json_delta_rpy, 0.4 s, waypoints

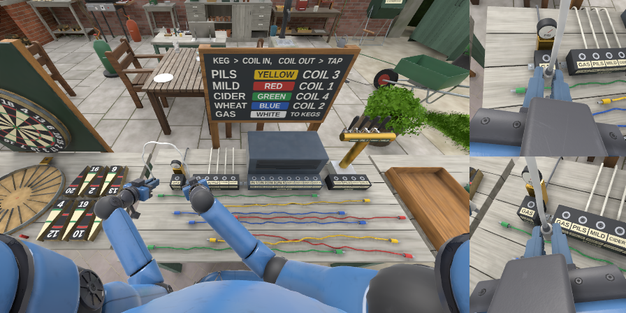R 501 197 220, 69 39 -61, 49 -87 0, 15. L 500 367 219, 78 -20 -60, -24 -97 0, 15. Base. Head 0 50. Camera 107 6 877, 64 0 -77, 0 -100 0

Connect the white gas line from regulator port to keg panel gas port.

{"right": {"position": {"x": 85.7, "y": 11.9, "z": -33.7}, "rotation": {"roll": 0.3, "pitch": 0.0, "yaw": 0.1}, "grip": 0.00}, "left": {"position": {"x": 84.7, "y": -23.6, "z": -33.3}, "rotation": {"roll": 0.3, "pitch": 0.0, "yaw": -0.5}, "grip": 0.00}, "base": {"forward": -0.5, "left": -2.0, "turn_left": 0.0}, "head": {"pan": 0.1, "tilt": 0.0}}
